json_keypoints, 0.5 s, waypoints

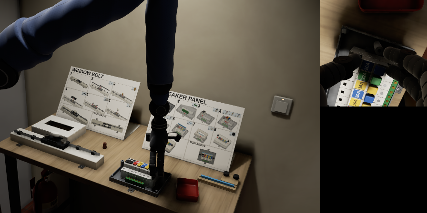R 131 -784 75, -5 -8 -100, -96 27 3, 35, tips 0 -30 177, 15 24 177, -15 31 178. Base. Camera -966 -582 829, 90 -15 -40, -12 -99 9
{"arm": {"points": [137.3, -774.9, 194.1, 157.3, -791.5, 73.7, 104.2, -776.7, 75.5], "thumb": [0.0, -29.9, 176.7], "index": [15.2, 24.1, 177.3], "middle": [-15.2, 31.4, 178.3]}, "base": [0.0, 0.0, 0.000]}

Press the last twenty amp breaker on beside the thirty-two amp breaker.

{"arm": {"points": [137.7, -774.4, 185.2, 150.7, -788.6, 65.0, 111.5, -777.7, 66.4], "thumb": [0.0, -24.7, 175.4], "index": [15.2, 23.9, 177.4], "middle": [-15.2, 24.5, 177.2]}, "base": [0.0, -0.1, -0.001]}
